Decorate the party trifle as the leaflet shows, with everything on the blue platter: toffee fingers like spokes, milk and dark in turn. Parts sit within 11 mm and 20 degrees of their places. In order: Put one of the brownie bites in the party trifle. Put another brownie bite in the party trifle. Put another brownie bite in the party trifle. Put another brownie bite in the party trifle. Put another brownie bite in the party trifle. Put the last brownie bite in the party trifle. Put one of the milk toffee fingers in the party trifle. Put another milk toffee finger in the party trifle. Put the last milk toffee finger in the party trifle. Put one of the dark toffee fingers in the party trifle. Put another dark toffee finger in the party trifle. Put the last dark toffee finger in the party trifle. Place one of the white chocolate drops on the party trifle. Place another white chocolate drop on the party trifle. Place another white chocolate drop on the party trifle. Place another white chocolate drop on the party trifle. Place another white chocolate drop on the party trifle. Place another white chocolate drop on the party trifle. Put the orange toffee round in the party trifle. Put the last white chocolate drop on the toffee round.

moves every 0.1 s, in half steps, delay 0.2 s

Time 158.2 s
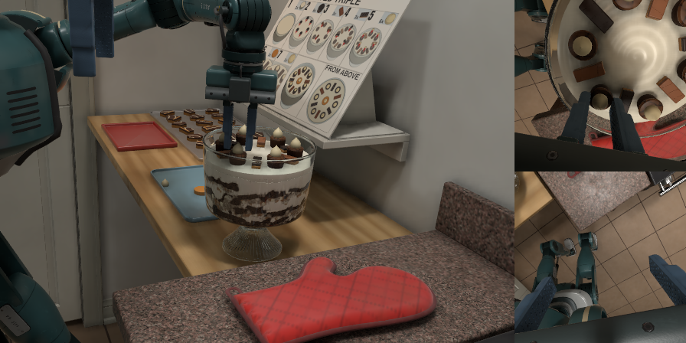C521 R457526396500600500510500401110e421507339 L495567459500600500600500493024e457514525

L479464554500506500530
L472470573500508500500
L466480586500512500500e469486585
L465490596500514500500
L462502601502514501500
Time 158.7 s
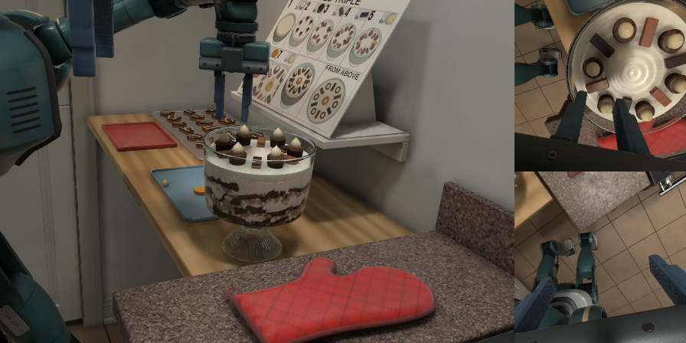C521 R457526396500600501510501401110e421507339 L490557472500600499599500487041e451510540

L464514604502516501500
L467530601502518501500
L469546595499518502500
L473562590499518502500e453542576
L479576582502518501500e455544566
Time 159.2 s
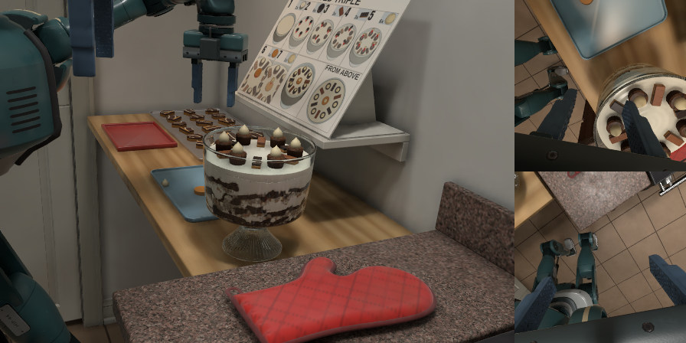C521 R457526396500600501510501401110e421507339 L481561498501600500596499473054e439516565

L485584571502518501500e459546555
L488588564502518501500e465548544
L490594558500518500500e465546540
L494596554500516500500
L496596548500516500500
